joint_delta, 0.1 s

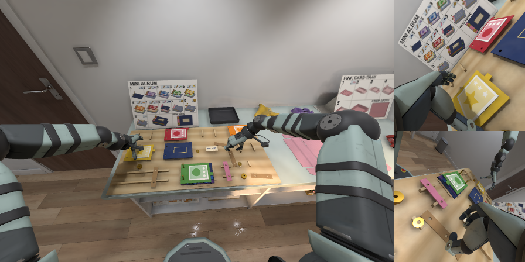R joints 118 27 12 77 -19 -52 -95, 535 -215 59, 0 1 -100, -5 100 1, 20, tips 13 17 91, 14 62 92, 6 37 62, -8 33 55. L joints 128 34 21 102 22 11 -29, 574 274 63, 1 0 -100, -100 -1 -1, 81, tips 13 22 96, 18 -101 97, 3 -102 98, -11 -102 95. Torso joints 679. Base. Camera 137 -5 615, 70 -4 -71, -6 -100 0

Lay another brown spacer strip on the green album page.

R500500500500500500500499t500500500i500500500m500500500r500500499 L497500496489497494492500i500500500m500500500r500500500 B500500500
